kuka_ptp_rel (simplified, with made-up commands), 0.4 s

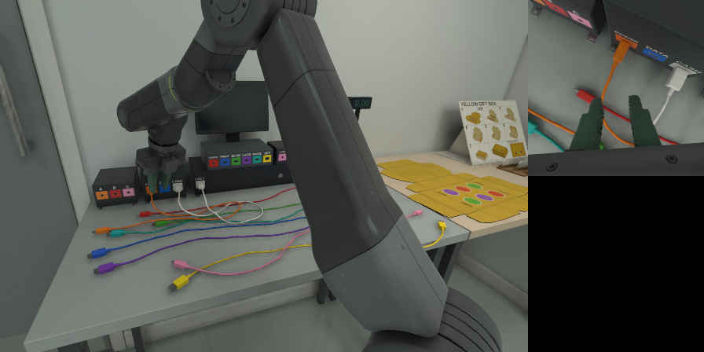R joints -32 43 67 0 49 0, 652 292 880, 30 19 -93, 54 -84 0, 26. Torso joints 330. Base. Camera -60 241 1195, 87 -31 -39, -32 -95 3

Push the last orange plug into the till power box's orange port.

PTP_REL {A1 -2.49, A2 0.93, A3 -1.86, A4 5.89, A5 2.32, A6 -17.00}
